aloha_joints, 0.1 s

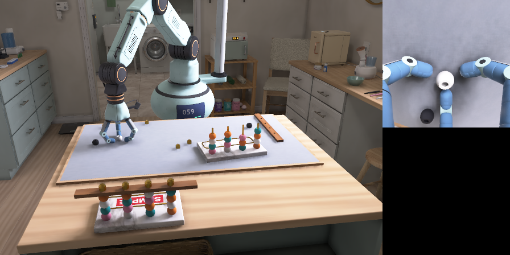R joints 41 45 88 4 43 -41, 422 -378 10, 1 -1 -100, 100 -6 1, 40, tips 0 -28 132, 24 14 133, -24 14 132. Torso joints 317. Base. Camera 1562 -448 516, -88 27 -38, 30 95 -1
[0.721, 0.787, 1.535, 0.073, 0.755, -0.714, 0.28, 0.000, -0.028, 0.132, 0.024, 0.014, 0.133, -0.024, 0.014, 0.132, 0.317, 0.000, 0.000, 0.000]

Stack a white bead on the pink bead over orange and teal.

[0.721, 0.787, 1.535, 0.073, 0.755, -0.714, 0.21, 0.000, -0.023, 0.132, 0.019, 0.011, 0.133, -0.020, 0.012, 0.132, 0.317, 0.000, 0.000, 0.000]
